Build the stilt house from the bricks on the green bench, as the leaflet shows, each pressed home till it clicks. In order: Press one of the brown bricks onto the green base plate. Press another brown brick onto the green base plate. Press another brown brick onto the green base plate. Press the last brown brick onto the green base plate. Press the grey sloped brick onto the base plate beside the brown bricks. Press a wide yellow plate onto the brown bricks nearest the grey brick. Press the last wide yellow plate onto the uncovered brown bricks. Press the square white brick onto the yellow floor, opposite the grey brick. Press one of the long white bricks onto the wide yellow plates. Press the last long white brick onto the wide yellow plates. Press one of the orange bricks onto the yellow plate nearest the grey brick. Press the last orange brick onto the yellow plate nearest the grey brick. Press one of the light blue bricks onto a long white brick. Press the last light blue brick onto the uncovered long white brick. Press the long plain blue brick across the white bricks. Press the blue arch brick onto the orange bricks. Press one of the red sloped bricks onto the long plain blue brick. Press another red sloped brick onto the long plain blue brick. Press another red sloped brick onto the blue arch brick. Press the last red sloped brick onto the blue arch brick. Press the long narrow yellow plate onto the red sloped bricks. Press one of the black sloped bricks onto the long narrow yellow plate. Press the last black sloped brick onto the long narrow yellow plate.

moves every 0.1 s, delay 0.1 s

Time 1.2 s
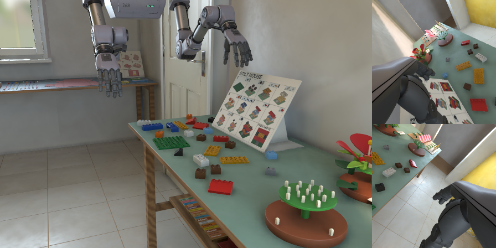C515 R434550545500600500538500407096t515488623i526605624m505606625r484606622l460602603e408522643 L547528591500600500463500593096t515512623i526395624m505394625r484394622l460398603e501519672

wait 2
Rr501490501l500498501
Rr504458494l505476507
Rr505437467l511447495
Rr503450447l512440467
Rr501479458l507463454
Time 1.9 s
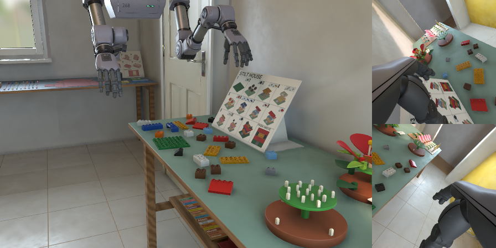C515 R434550545500600500538500407096t515488623i526605624m505606625r489549602l469560606e408522643 L547528591500600500463500593096t515512623i526395624m505394625r484394622l460398603e501519672

Rr500496480l501490466
Rr500499493l499502485
Rr500500495l500501494
R495501501t500503501i500497501m500496500 L499503502
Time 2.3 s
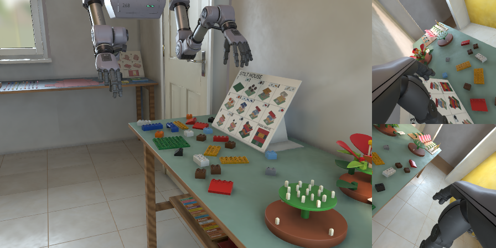C515 R434550545500600500538500407096t515488623i526605624m505606625r489539569l473538562e408522643 L547528591500600500463500593096t515512623i526395624m505394625r484394622l460398603e501519672

R488502502500501500500t500507501i499493501m500493500 L496507506501500501500
R480503503t500510501i499490501m500490500 L493510510
R475503503500501500500t500511500i499490500m500489500 L492510512501500501500
R470504503500502500500t500510500i499490500m500489500 L490511514500500501500
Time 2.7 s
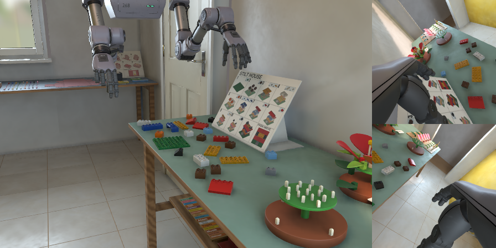C515 R429551546500600500537500407085t515497624i525596626m505597625r489540567l473538560e401524645 L545531594499600501463499593096t515512623i526395624m505394625r484394622l460398603e499521676

R467505504500502500500t500510500i499490500m500489500 L488510516500500502500
R463505505500502500500t500511500i499490500m500490500 L486510518500500502500
R460505505500502500500t500511500i499490500m500489500 L485509519499500502500
R457506505500503500500t500502500i500501500m500499500 L484509520499500502500
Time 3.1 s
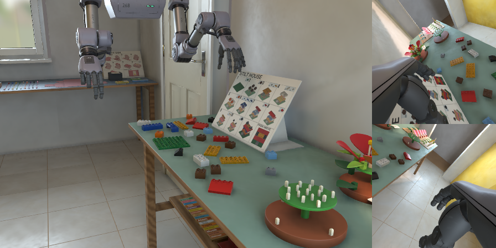C515 R414552549500600500534500406059t515510624i524583626m505584625r489540567l473538560e385526647 L540535601497600501463498593096t515512623i526395624m505394625r484394622l460398603e493524683

R455507505500503500500t500512499i500496499m500494499r500500498l500500498 L484508522499499502500
R454507505500503500500t499500500i500497500m500498500r500500499l500500499 L484506524499499502500
R452507506500503500500t500502500m500495500 L485506526499499502500
R451507507500503500500t500507500i500496500m500497500 L486506527500499502500
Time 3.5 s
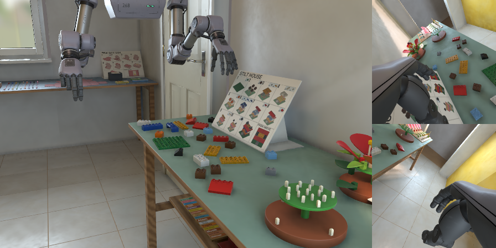C515 R395555551500600500530500405047t515516624i523579625m505578625r489540565l473538559e362524651 L534538611494600499462499592096t515512623i526395624m505394625r484394622l460398603e486527693

R449507507500503500500t502522496i499490498m500491498r500501498l500500498 L487506529500499502500
R448507506500503500500t500501500i500498500m500499500r500500501l500500501 L489507531501499501500
R448507506500503500500t500493501i500502501m500502501r500500501l500500501 L491508532502499501500
R449507506500503500500i500505501 L493510533503499500500
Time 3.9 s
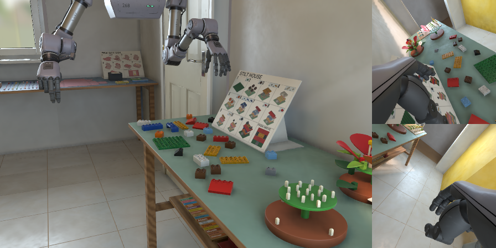C515 R373558555500600500526500403032t516526623i523573625m505573625r489540565l473538559e336511656 L529541624492600499460498592096t515512623i526395624m505394625r484394622l460398603e481529706

R449507506500503500500i500502500 L494512534505499500500
R448507507500503500500 L496515536507500499500
R450507506500503500500 L499516535508500499500
R451507506500503500500 L501519537509501498500
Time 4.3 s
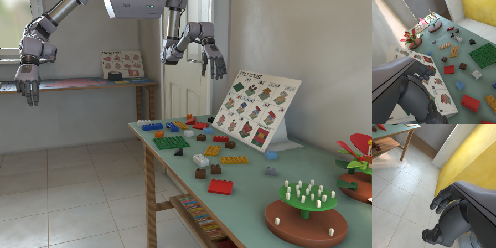C515 R351561558500600500522500402043t515518625i523576626m505576626r489540566l473538559e317492657 L527547639493600506459491591096t515512623i526395624m505394625r484394622l460398603e479529719

R453507506500503500500 L503521538510502498500
R455507506500503500500 L504522539512502498500
R457506505500503500500 L506523540513502498500
R460506505500503500500 L508524540514503497500
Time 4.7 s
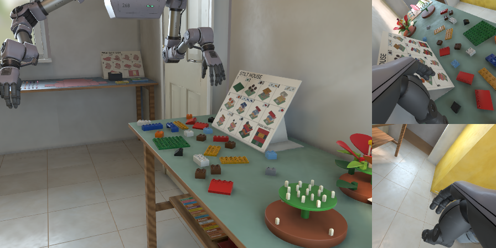C515 R332564561500600500517500402043t515518625i523576626m505576626r489540566l473538559e309476655 L529555656496598522461479590096t515512623i526395624m505394625r484394622l460398603e483527734

R463505505 L510523540514503497500
R466505504500502500500 L512522539514503497500
R470504503500502501500 L512520537514503497500
R475504503500502501500 L512517533513503497500
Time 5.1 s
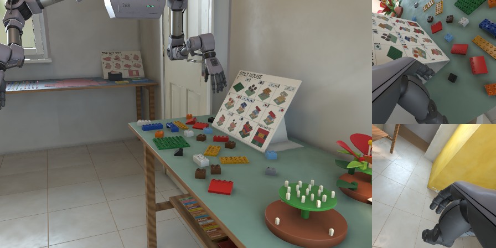C515 R316566563501600500514500401043t515518625i523576626m505576626r489540566l473538559e307470653 L534565673502591541464463585096t515512623i526395624m505394625r484394622l460398603e489523746

R479504503 L511514528511503498500
R485502502500501500500 L509510520508502498500
R494501500 L504504509
hold
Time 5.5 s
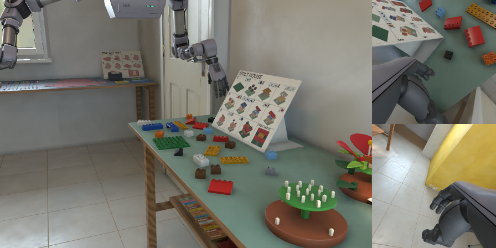C515 R309567565500600500513500401043t515518625i523576626m505576626r489540566l473538559e307469653 L539570684506585553465452581096t515512623i526395624m505394625r484394622l460398603e493521751

hold
hold
B500498506
B501492520
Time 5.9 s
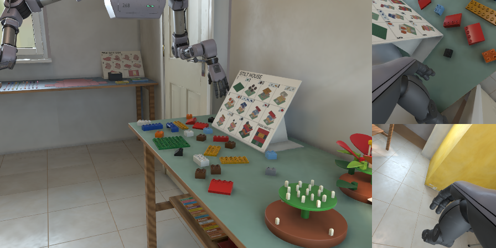C515 R309567564500600500513500401043t515518625i523576626m505576626r489540566l473538559e307469652 L538570684506585553465452581096t515512623i526395624m505394625r484394622l460398603e493521751

B502486534
B502484539
B501488530
hold
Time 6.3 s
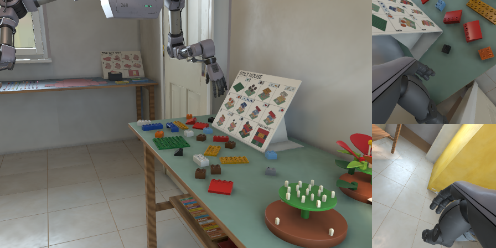C515 R317567550500600500522500402043t515518625i523576626m505576626r489540566l473538559e307469637 L534570691501585553457453577096t515512623i526395624m505394625r484394622l460398603e483521753

B500499502
B501500501
B501499504
R500499499 B500498506
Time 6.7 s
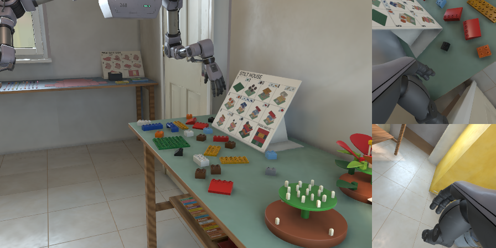C515 R319568548500600500523500403043t515518625i523576626m505576626r489540566l473538559e307469635 L534570693501585553456452576096t515512623i526395624m505394625r484394622l460398603e482521753

B500497508
B500496510
B501495511
B501495512
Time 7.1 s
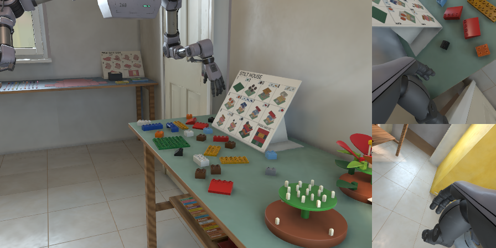C515 R322567545500600500526500403043t515518625i523576626m505576626r489540566l473538559e308469631 L533570694499585553454452575096t515512623i526395624m505394625r484394622l460398603e479521754

B501494513
B500494515
B500494516
B501494517
